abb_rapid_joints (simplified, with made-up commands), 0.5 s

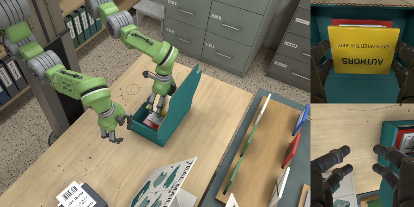R joints 12 -11 85 41 70 -144 -39, 530 -232 144, 10 21 -97, -1 98 21, 36, tips 18 -27 146, 18 26 147, -18 26 147, -18 -25 146. L joints -23 20 55 30 50 -134 -18, 575 -9 105, 0 0 -100, 1 100 0, 105, tips 19 62 149, 18 -59 149, -18 -60 149, -18 61 149. Torso joints 746. Base. Camera 900 -616 934, -32 55 -77, 85 52 1
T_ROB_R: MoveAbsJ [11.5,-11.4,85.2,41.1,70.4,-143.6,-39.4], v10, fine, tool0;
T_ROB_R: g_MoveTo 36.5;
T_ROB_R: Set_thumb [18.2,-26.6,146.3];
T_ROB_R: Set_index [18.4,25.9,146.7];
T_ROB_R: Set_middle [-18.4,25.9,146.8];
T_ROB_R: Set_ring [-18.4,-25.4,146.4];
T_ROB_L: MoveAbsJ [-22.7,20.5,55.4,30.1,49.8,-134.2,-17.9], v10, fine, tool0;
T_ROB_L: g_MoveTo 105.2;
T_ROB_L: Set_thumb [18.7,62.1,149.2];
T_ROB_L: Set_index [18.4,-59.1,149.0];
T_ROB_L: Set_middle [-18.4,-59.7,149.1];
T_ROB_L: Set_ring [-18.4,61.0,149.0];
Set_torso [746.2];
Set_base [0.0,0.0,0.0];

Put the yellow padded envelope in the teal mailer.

T_ROB_R: MoveAbsJ [11.5,-11.3,86.3,40.3,71.2,-144.5,-38.6], v10, fine, tool0;
T_ROB_R: g_MoveTo 37.0;
T_ROB_R: Set_thumb [18.2,-26.3,146.3];
T_ROB_R: Set_index [18.4,26.3,146.7];
T_ROB_R: Set_middle [-18.4,25.6,147.1];
T_ROB_R: Set_ring [-18.4,-25.8,146.5];
T_ROB_L: MoveAbsJ [-22.6,20.9,48.0,32.5,44.7,-126.5,-23.1], v100, fine, tool0;
T_ROB_L: g_MoveTo 90.2;
T_ROB_L: Set_thumb [18.7,58.8,149.7];
T_ROB_L: Set_index [18.4,-50.9,150.5];
T_ROB_L: Set_middle [-18.4,-51.2,150.5];
T_ROB_L: Set_ring [-18.4,51.1,150.5];
Set_torso [740.4];
